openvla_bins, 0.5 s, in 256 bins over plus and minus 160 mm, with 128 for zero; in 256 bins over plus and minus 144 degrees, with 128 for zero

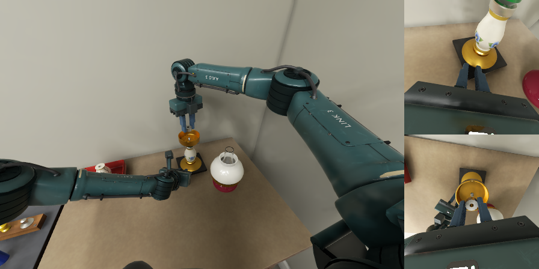R -55 -29 585, 1 81 59, 78 -37 50, 27. L -83 158 646, 16 3 99, 98 12 -17, 16. Base. Camera 533, 0 -81 -59

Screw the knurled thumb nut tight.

129 150 144 128 128 128 38 128 128 128 128 128 128 37 128 128 128
